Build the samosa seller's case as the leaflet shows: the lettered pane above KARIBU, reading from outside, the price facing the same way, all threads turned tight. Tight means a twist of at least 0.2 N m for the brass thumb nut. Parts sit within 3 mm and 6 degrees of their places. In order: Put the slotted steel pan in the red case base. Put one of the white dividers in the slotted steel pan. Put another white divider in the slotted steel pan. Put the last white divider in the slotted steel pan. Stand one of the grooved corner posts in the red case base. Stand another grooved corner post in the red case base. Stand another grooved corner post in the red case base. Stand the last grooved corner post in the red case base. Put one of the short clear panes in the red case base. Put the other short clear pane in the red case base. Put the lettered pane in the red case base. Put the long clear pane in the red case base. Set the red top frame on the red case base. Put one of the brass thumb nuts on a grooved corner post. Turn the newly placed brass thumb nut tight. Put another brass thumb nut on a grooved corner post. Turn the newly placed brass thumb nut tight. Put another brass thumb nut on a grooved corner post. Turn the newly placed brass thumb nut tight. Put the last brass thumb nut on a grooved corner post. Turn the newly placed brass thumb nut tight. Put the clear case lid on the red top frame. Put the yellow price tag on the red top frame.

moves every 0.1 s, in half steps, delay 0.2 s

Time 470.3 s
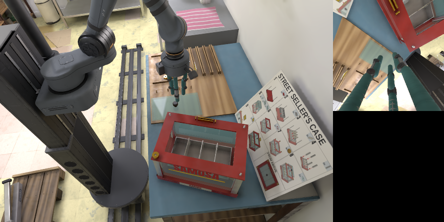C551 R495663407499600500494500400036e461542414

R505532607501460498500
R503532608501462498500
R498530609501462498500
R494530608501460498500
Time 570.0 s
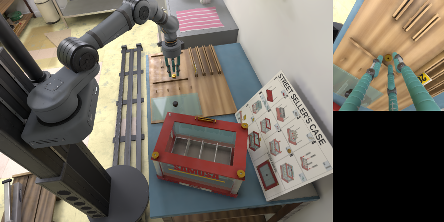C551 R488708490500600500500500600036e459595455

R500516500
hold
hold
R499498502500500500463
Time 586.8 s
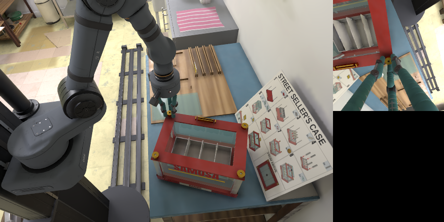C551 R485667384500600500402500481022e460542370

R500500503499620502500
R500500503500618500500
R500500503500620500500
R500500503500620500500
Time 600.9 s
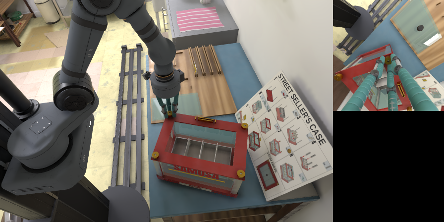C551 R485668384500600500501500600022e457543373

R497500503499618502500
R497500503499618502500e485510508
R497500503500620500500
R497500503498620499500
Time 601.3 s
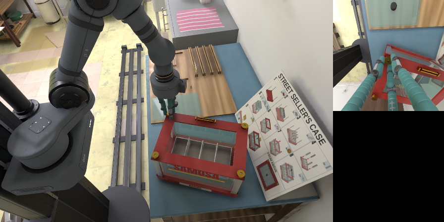C551 R485668384500600500578500562022e455544374

R499500504499618502500
R499500504499618502500
R499500504500618500500
R500500503500620500500
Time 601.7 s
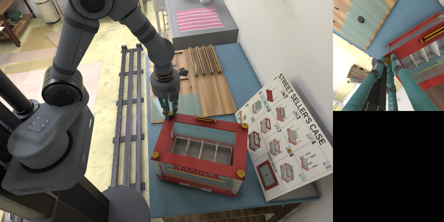C551 R485668384500600500598500479022e453546375

R500500503500612500514
R500500503500570500500
hold
hold
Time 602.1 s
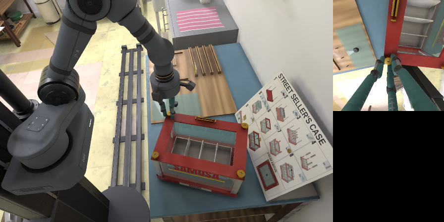C551 R485668384500600500541500409024e451547376

R500502500500500500500
hold
R500500500
hold
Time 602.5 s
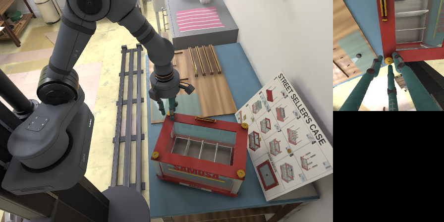C551 R485668384500600500537500407036e451547376

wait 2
R500500500500452500500
R500500500500404500500
R500500500500384500500
R500500500500384500500
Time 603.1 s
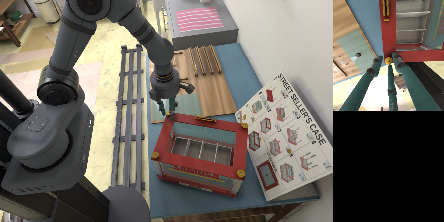C551 R485668384500600500558500418036e451547376

R500500500500384500500
R500500500502384501500
R500500500502384501500
R500500500502384501500
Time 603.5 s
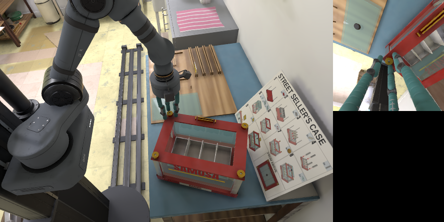C551 R485668384500600500598500480036e453546375

R500500500501384498500
R500500500501384498500
R500500500502384501500
R500500500502384501500
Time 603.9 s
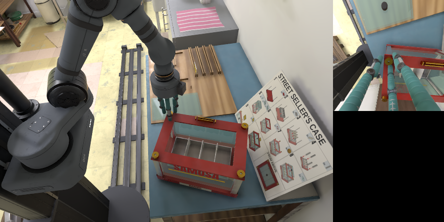C551 R485668384500600500579500562036e455544375

R500500500502384501500
R500500500500384500500
R500500500500384500500
R500500500502384501500
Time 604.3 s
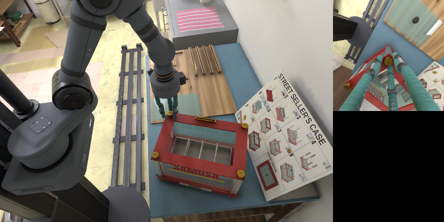C551 R485668384500600500493500600036e458543373

R501500498502384501500
R501500498500384500500e503498497
R500500500500384500500
R499500502502392501463
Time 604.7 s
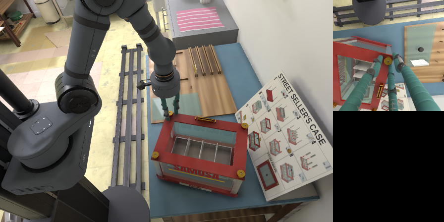C551 R485668384500600500427500568036e459543372

R500500500502432501500
R501500498
R500500500500496500500
R499500502
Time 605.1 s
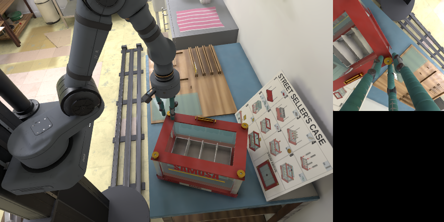C551 R485668384500600500400500501026e460542371

hold
hold
hold
R499500502500510500500
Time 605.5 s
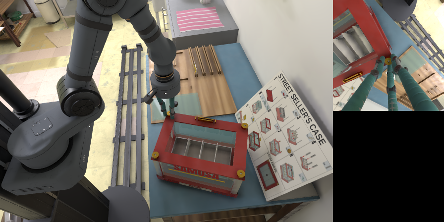C551 R485668384500600500400500501022e460542371

R499500502500550500500
R499500502500592500500
R500500503500612500500
R500500503500616500500
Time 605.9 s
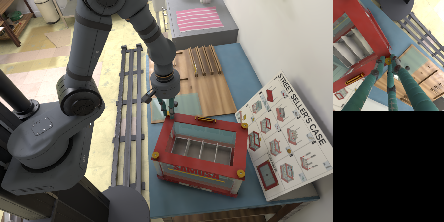C551 R485668384500600500403500525022e460543372

R500500503500616500500
R500500503500618500500
R500500503499618502500
R500500503499616502500
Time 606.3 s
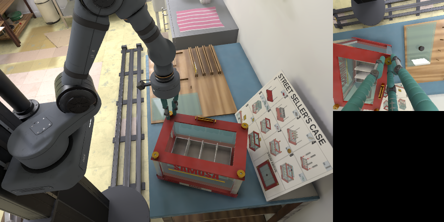C551 R485668384500600501455500589022e458543373

R500500503498616499500
R500500503498618499500
R500500503500618500500
R500498503500618500500e484508507
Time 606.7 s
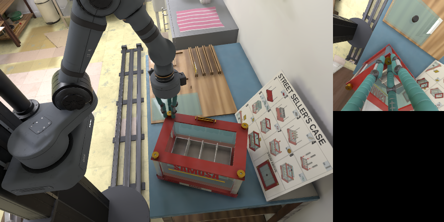C551 R485668384500600500528500596022e457544374

R500498503500616500500
R499498502500618500500
R499500502500620500500
R500500500500622500500
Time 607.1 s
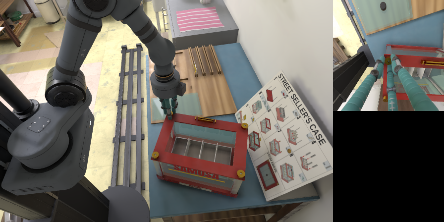C551 R485668384500600500591500541022e454545375

R499500502499622502500
R497500503499624502500
R499500504500624500500
R500500503498616499500
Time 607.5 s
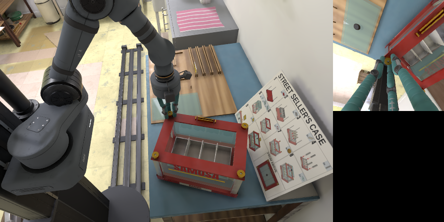C551 R485668384500600500592500460023e453546375

R500500500499578502500
R497500500
hold
hold
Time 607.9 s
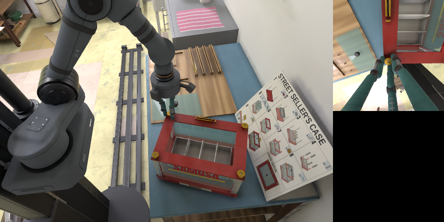C551 R486668384500600499541499409023e451547376

R499498504500502500514
hold
hold
hold
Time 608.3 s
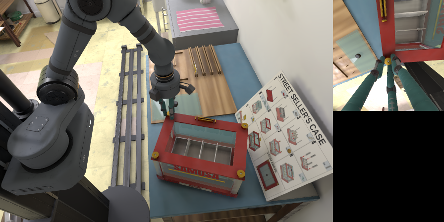C551 R485668384500600500538500407027e451547376

hold
hold
R498488499
R500464500
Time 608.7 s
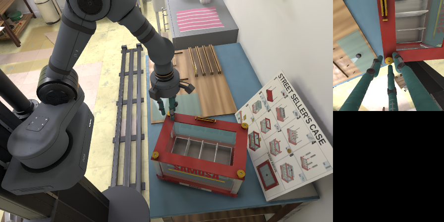C551 R485668384500600500538500407036e451547376

R501448498
R507448498500496500500
R518464494502488501500
R532484490502478501500
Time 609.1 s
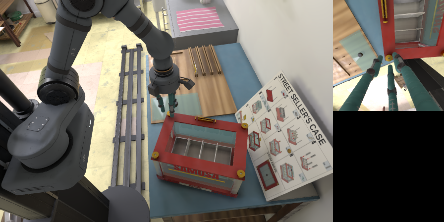C551 R485661384500600500537500407036e447544375

R554496486500466500500
R572502480500454500500
R583502476500444500500
R589502473500440500500
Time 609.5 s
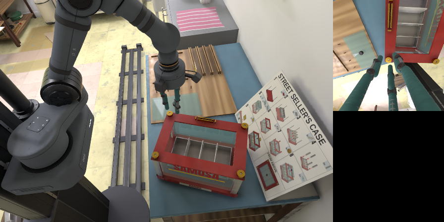C551 R494656382500600500555500417036e453544372

R590502475501440498500
R589502476503442500500
R587502475501442498500
R589502473501440498500
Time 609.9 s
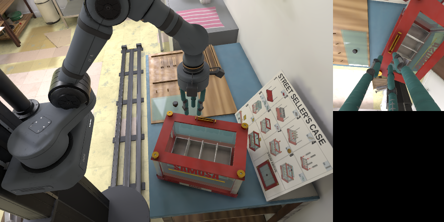C551 R511656377500600500583500444036e464548369

R587502475501440498500
R590502475501440498500
R590502475501440498500
R589502476503442497500
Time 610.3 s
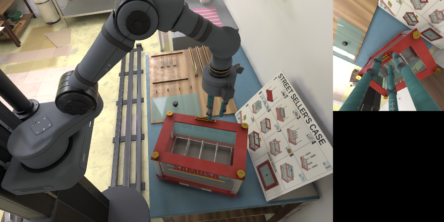C551 R532657371499600499599501490036e483558362

R579502478503446497500
R568502482501454498500
R549508489501468498500
R529520493501482498500
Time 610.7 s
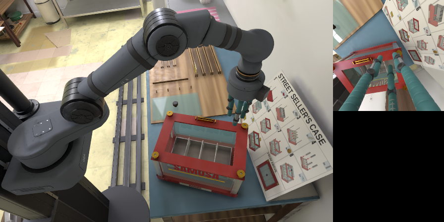C551 R549657366499600500595501531036e495570356

R515522497501492498500
hold
hold
hold
